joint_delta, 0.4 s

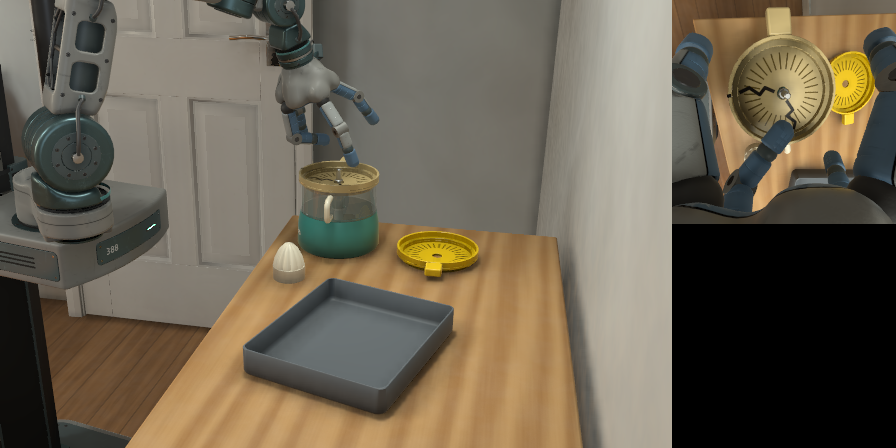R joints 40 -93 6 104 0 49 90, 454 238 194, 21 28 -94, 79 -62 0, 157, tips 0 -94 157, 99 0 153, 0 82 160, -1 0 139. Torso joints 538. Camera 981 -1012 583, -35 86 -37, 92 38 1

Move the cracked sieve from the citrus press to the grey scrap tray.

R496505524509499467499503t500500500i510500496m500510498r519500477
